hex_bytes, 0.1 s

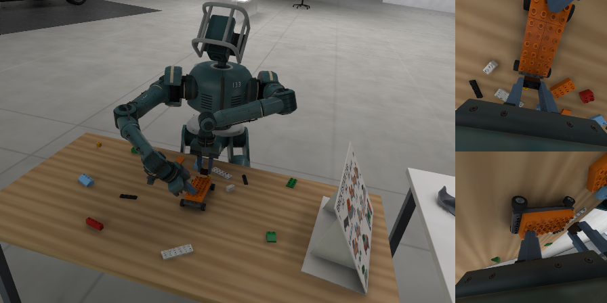R -70 757 997, 57 75 33, -23 -24 94, 0. L -34 747 1125, 0 100 0, -98 0 22, 31. Base. Camera 828, 4 50 86, 100 -7 0

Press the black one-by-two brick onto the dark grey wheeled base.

7F18057EC800800800FF2800800800800800800FF6800800800
